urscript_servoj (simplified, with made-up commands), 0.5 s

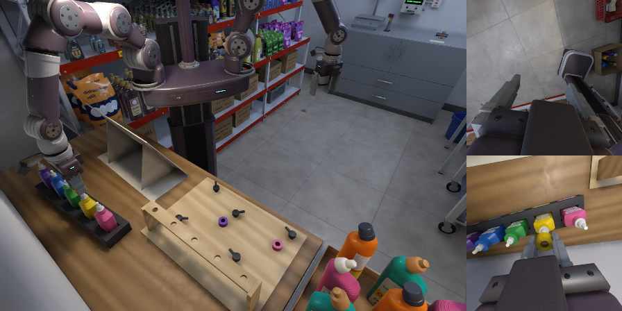R joints 45 39 24 91 0 26 -167, 347 -475 178, -1 0 -100, 85 53 0, 32. L joints 60 14 27 103 0 36 -60, 239 499 295, 0 0 -100, 0 -100 0, 94. Torso joints 904. Base. Camera 1036 -225 762, -72 29 -64, 36 93 1
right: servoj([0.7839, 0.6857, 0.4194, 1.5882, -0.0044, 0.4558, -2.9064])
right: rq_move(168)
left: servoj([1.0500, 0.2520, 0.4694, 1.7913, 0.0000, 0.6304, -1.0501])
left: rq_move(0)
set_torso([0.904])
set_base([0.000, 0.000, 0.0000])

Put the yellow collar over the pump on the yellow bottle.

right: servoj([0.7855, 0.7833, 0.4489, 1.5333, 0.0059, 0.3818, -2.9000])
right: rq_move(195)
left: servoj([1.0490, 0.2515, 0.4695, 1.7917, -0.0006, 0.6302, -1.0486])
